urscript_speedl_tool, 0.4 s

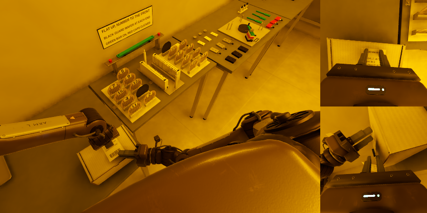R -166 688 206, -98 15 10, 13 98 -16, 14. L -247 698 275, -21 94 27, 79 0 61, 32. Base. Camera 798, 0 83 55, 100 0 0

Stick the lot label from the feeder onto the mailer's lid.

speedl(in_tool([0.002, -0.002, -0.045, 0.00, 0.00, 0.00]), a=5) # right
rq_move(204) # right
speedl(in_tool([0.000, 0.000, 0.000, 0.00, 0.00, 0.00]), a=5) # left
rq_move(183) # left
set_base([0.000, 0.000, 0.000])
